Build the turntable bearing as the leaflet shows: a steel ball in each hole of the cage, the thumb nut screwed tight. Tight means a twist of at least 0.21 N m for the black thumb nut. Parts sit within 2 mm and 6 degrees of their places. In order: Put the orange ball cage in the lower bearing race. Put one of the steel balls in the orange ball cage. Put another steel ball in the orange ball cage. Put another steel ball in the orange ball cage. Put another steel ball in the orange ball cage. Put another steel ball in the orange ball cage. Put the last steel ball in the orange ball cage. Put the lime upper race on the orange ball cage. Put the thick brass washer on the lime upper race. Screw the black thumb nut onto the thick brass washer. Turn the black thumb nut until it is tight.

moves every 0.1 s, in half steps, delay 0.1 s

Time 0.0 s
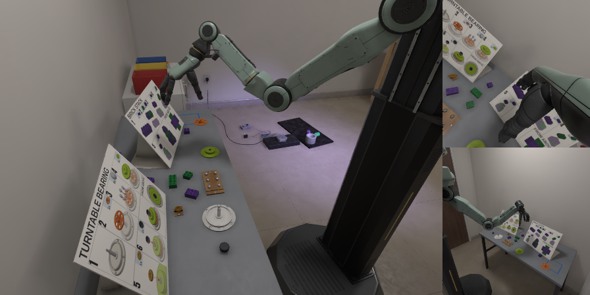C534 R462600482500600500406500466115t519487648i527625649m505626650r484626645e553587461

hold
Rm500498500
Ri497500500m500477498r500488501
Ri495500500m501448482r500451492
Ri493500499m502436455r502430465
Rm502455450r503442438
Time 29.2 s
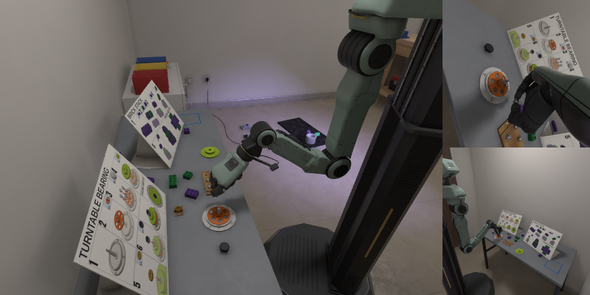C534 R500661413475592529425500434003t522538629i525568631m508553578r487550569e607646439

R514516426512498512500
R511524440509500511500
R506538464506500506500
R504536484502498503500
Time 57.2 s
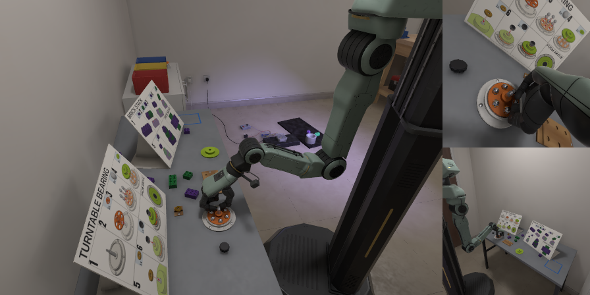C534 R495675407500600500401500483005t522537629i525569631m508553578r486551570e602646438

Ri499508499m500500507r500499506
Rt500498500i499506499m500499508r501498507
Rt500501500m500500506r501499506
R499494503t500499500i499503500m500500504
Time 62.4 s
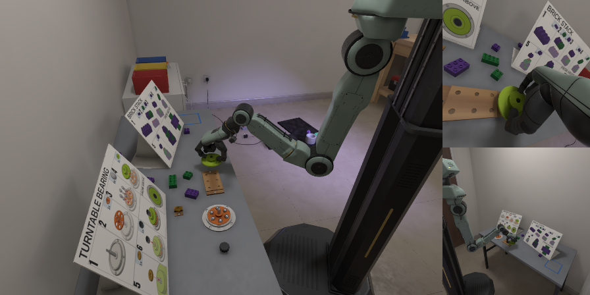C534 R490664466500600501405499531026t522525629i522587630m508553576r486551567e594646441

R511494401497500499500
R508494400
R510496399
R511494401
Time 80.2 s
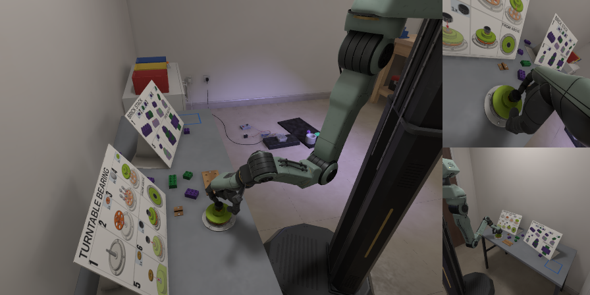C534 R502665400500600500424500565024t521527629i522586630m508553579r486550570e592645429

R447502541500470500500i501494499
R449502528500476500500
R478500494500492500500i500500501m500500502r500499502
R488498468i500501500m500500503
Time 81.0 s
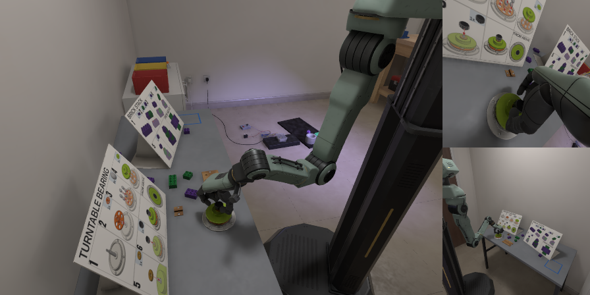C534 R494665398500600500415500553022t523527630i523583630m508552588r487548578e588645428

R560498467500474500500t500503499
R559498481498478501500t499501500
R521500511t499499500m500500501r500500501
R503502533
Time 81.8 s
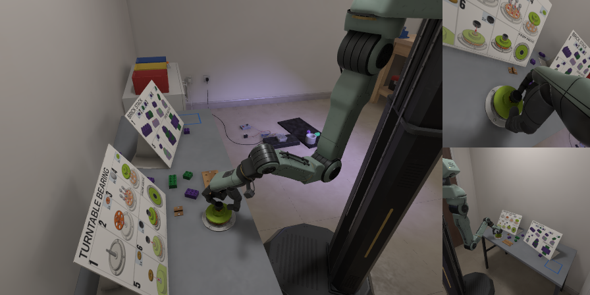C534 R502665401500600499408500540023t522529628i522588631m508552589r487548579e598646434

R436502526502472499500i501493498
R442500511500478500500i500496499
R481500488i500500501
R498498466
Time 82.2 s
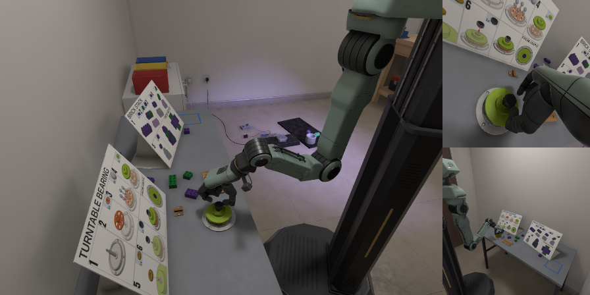C534 R496666405501600500404501526021t522527628i523582630m508552589r487548579e596646434

R490500455t503501500i500502500
R468500461i500501500
R455500475500500500500t503502500
R505500485500486500500t501503499
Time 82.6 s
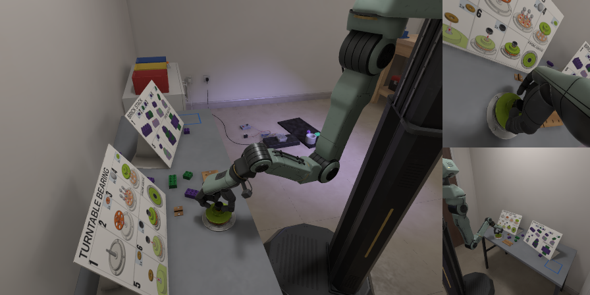C534 R494665397500600500403500526023t523527629i523584630m508552589r487548579e592646431

R567500488500472500500t500503499
R563498500498478501500t499501500r500500501
R516498516t499500500
R495502531t499499500
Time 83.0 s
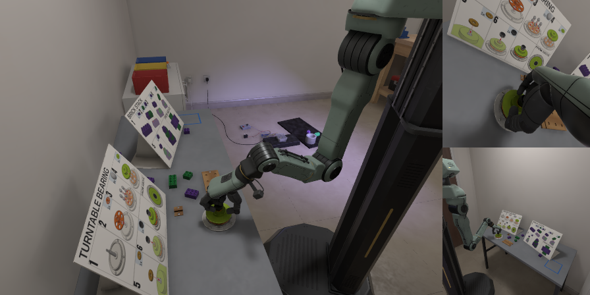C534 R501665395499600500401499512020t524529629i523584631m508552589r487548579e598646435

R500504544t499499500
R522502541
R533498529500500500500i500497499
R489500516502486499500i500495498
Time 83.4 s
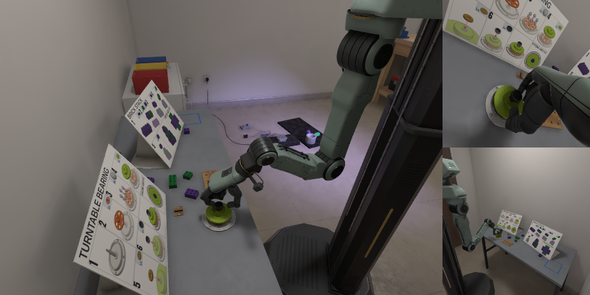C534 R502666402500600499401500511022t522529629i522588632m508552589r487548580e602646437

R432502508502472499500i501493498
R440502496500478500500
R485500483i500500501m500500501
R508498467i500502501
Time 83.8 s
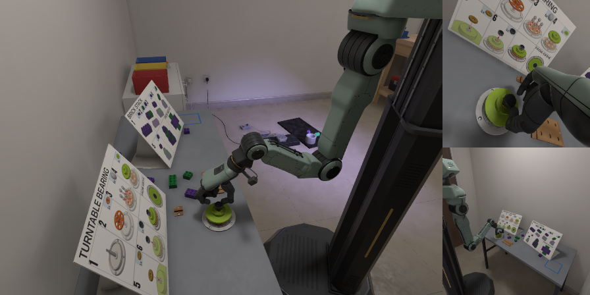C534 R494666404501600500400501497021t522527629i523582630m508552589r487548580e597646436

R505498453t503502500
R481500453t504502499
R463502466500500500500
R509500488500486500500t501504498
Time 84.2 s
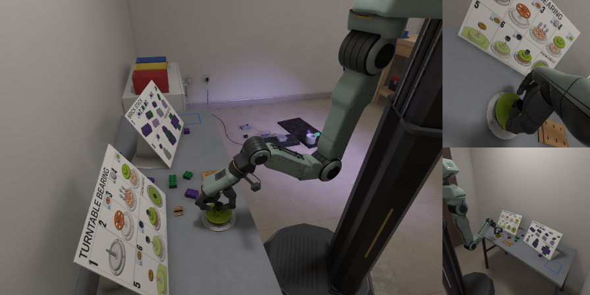C534 R495666396500600500400500497023t523526630i523584631m508552590r487548580e595646434

R567498507500472500500
R559498516498478501500t499501500
R512500521t499499501
R487504529
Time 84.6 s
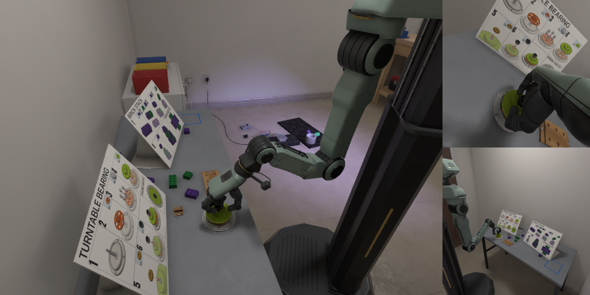C534 R502665396499600500402499483019t524530628i523584631m508552590r487548580e601646437

R488504542t499499500
R510500545
R527498538502500499500i499498499
R485500514502486499500
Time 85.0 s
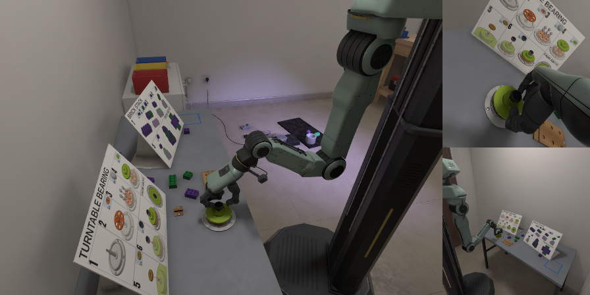C534 R500666403500600499402500482022t523529629i523587632m508552590r487548580e603647438

R432502487500472500500i501494498
R445502477500478500500i500497499
R493502481i500499500
R520498472i500501501
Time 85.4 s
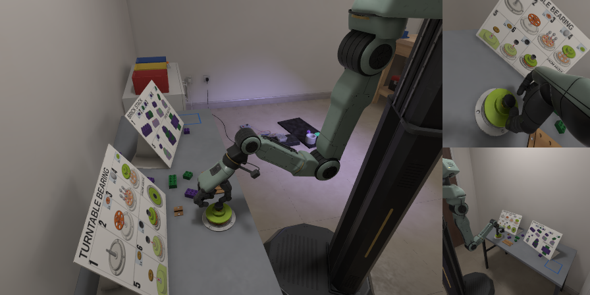C534 R493666403500600500405500468021t521527629i523583630m508552590r487548580e595646436

R518498457t503501500
R495500449i500501500
R475502454500500500500t504503499
R510500489500486500500t501503498
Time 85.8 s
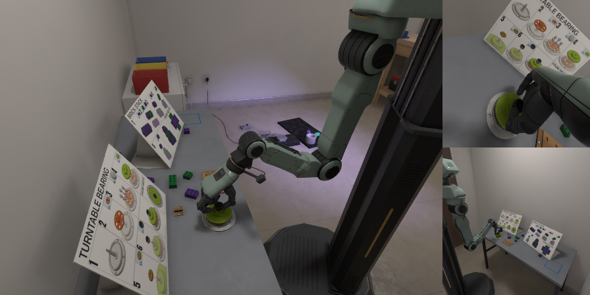C534 R496666396500600500405500468023t523526630i523584631m508552590r487548580e596646435

R562500526500474500500t500503498
R553498534500480500500t499501499
R507498524t499500500
R479502524t499499501
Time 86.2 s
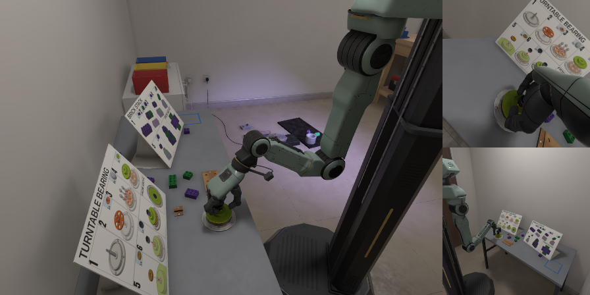C534 R502666397500600500410500456020t524529628i523584630m508552590r487548580e601646437

R474504534501500497500t499499501
R482502520
R489500493
R494500482i500499500
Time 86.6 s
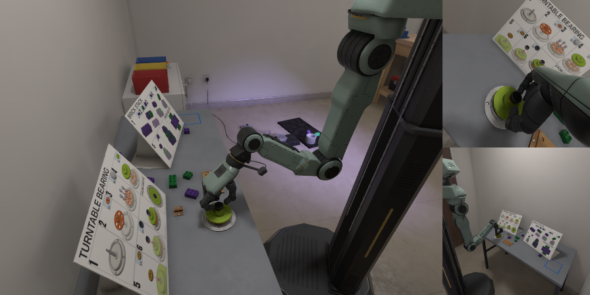C534 R498666402500600500411500454021t523529629i523585630m508552590r487548580e598646437

hold
hold
R499500503
hold
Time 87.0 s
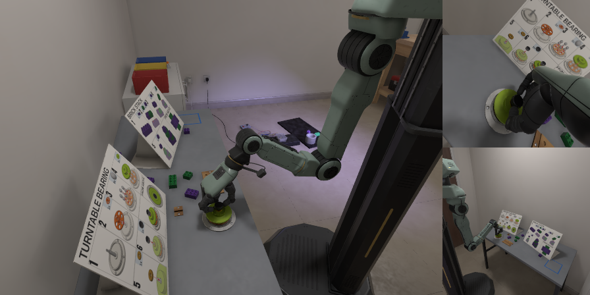C534 R497666400500600500411500455021t523528629i523584630m508552590r487548580e597646436

hold
R504500511
R511498526
R520498534
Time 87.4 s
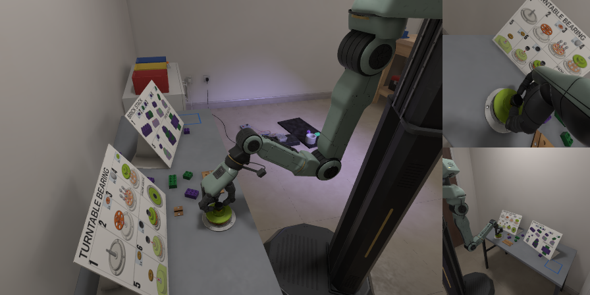C534 R497666401500600500411500455021t523529629i523584630m508552590r487548580e597646437

R519500533500498500500
R477502500500484500500
R438502467500470500500
R457500467500478500500
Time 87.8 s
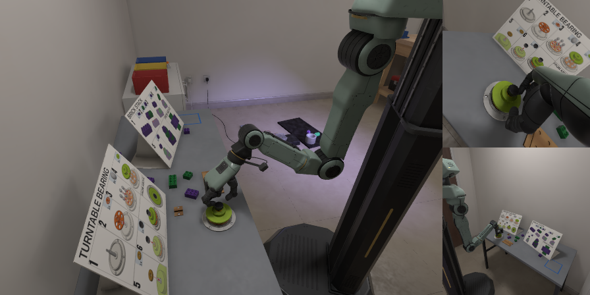C534 R499666406500600500412500453022t523529629i522586631m508552590r487548580e598646437

R501500478
R527498475
R530498461
R509500448t504502499
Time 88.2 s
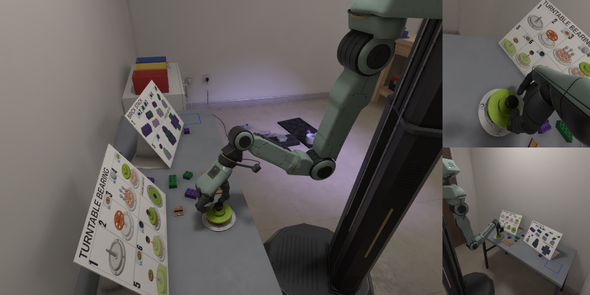C534 R495666400500600500419500442022t519527630i523584630m508552590r487548580e592646436

R490500452500498500500t504503498
R518500499500484500500
R552500544500472500500t500504498
R535498544500480500500t499502499
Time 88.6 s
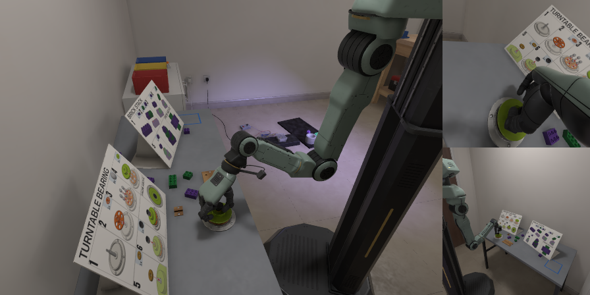C534 R498666393500600500422500438021t524528629i523584630m508552590r487548580e594646435

R497498523t499500500
R472502519
R467502531
R487500545t499499501
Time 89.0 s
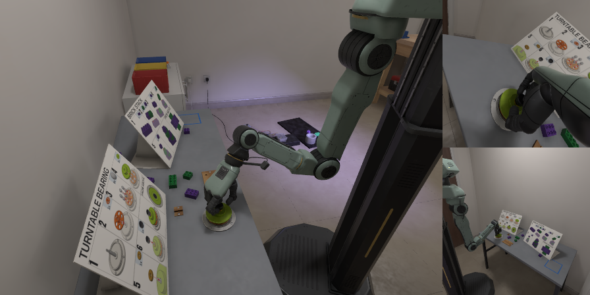C534 R500666400500600500428500431020t523530628i523585631m508552590r487548580e595646437

R504498542500498500500
R478500494500484500500
R449502449500472500500i501495499
R469500456502480499500i500498499
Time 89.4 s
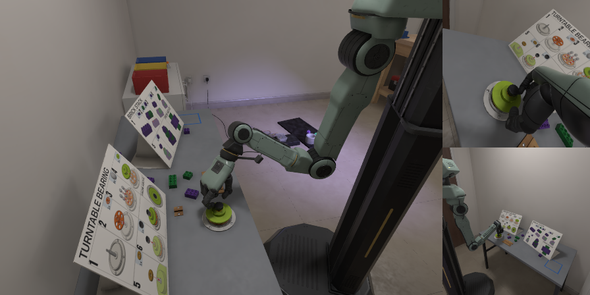C534 R496666405500600500432500427021t522529629i522585631m508552590r487548580e590646437

R508500482500492500500i500500499
R535498484i500501500
R541498471
R524500453t504502499
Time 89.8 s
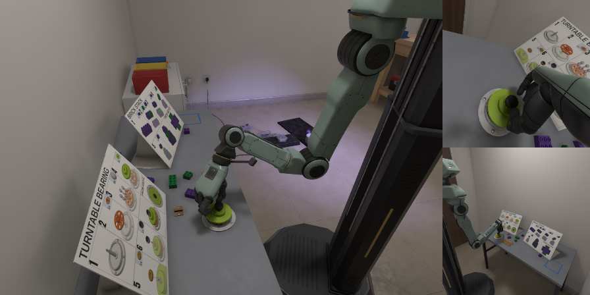C534 R494666399500600500439500421022t519527630i523583630m508552590r487548580e586645436

R505500453500500500500t504503498
R516500504500486500500t501504497
R538500556500474500500
R522500552500482500500t499502499
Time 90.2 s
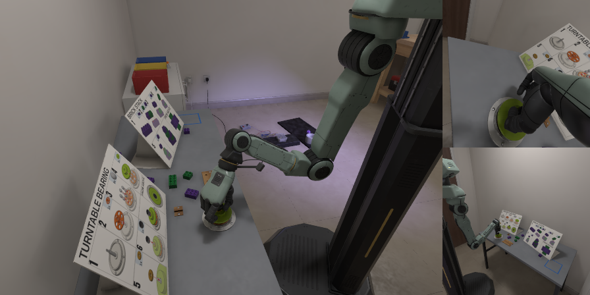C534 R499666394500600500443500418021t524529629i523584630m508552590r487548580e589645436

R490500522t499500500
R469502511t499499501
R461502521t499499501
R474500539t499499501
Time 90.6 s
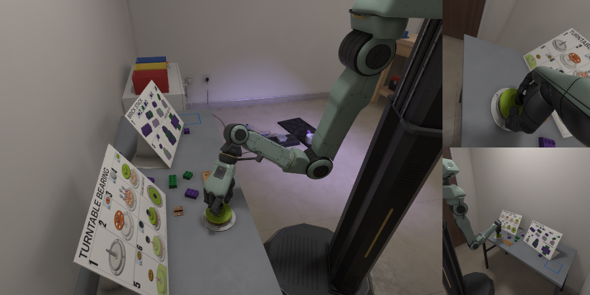C534 R500666400499600500450499413020t523530628i523585630m508552590r487548580e588645437

R489498541
R477500493i500496499
R461500442
R482500450i500499500
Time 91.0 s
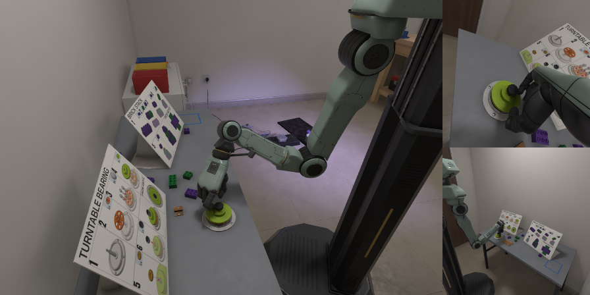C534 R494666405500600500449500414021t522529629i523585630m508552590r487548580e583644437

R517502485500500500500
R538498494
R543498479t503501500
R531500458t505501499
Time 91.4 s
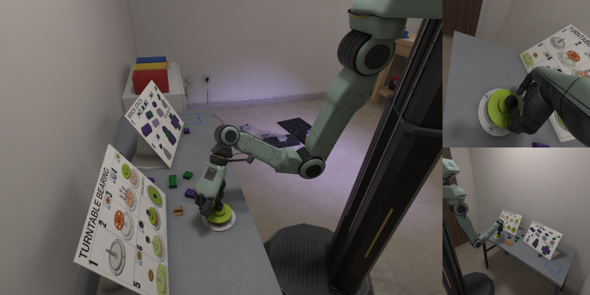C534 R493666399500600500450500414021t519528629i523583630m508552590r487548580e583644436

R517502450t507503498
R523502496t505506497
R534500554t500505497
R517500555t499501500
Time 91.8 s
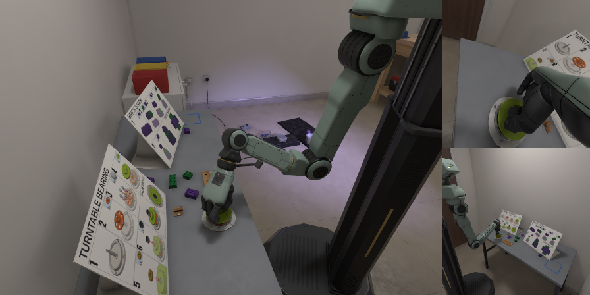C534 R500666393500600500450500413020t524529628i523583630m508552590r487548580e588645436

R485498523t498499500
R464502510t498498501
R458502516
R475502505
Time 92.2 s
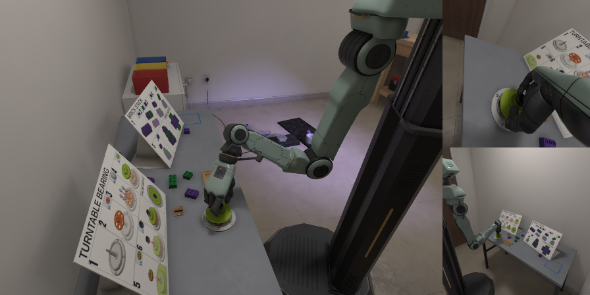C534 R501666400500600499450499413020t523529628i523585631m508552590r487548580e588645437

R497500488
R507500484
R503500489
hold
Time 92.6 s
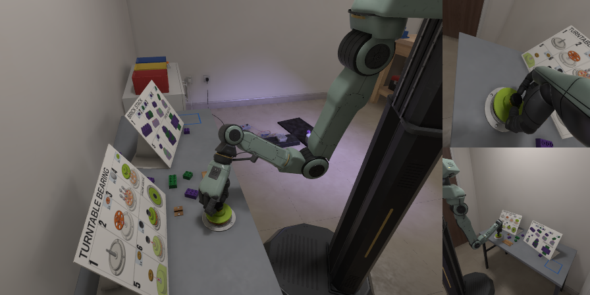C534 R497667400500600500450500414021t523528629i523584630m508552590r487548580e585645436

hold
hold
hold
R504484500
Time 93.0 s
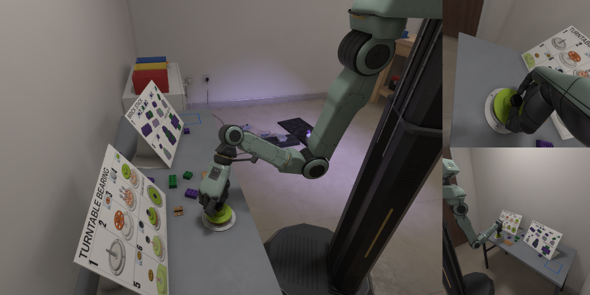C534 R497667399500600500450500414021t523528629i523584630m508552590r487548580e585645436

R506468499
R506462499
R504468500
R502482499
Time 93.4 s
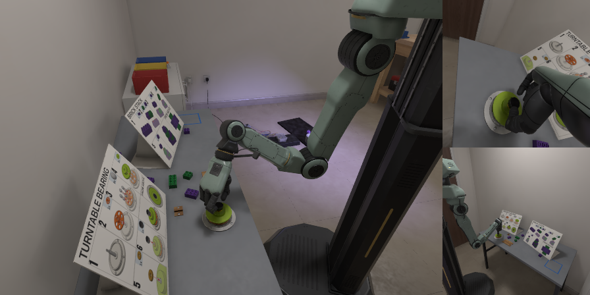C534 R498661399500600500450500414021t522528629i523584630m508552590r487548580e584644436

R500494500
hold
hold
Rt500500501i500502502
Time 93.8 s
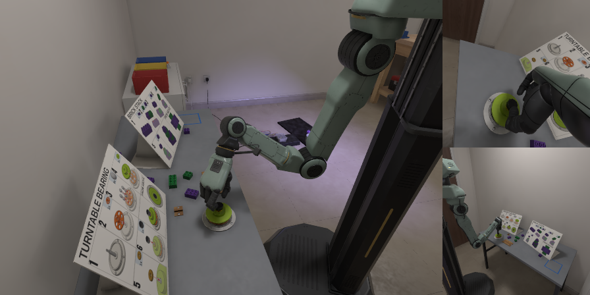C534 R498659399500600500450500414021t522528629i523584630m508552590r487548580e583644436

Rt500494510i500510512m499501513
Rt501479519i501525519m498516539
Rt500469518i505534515m499551555
Rt500467508i507524506m501567543
Rt497481500i507510500m502549517
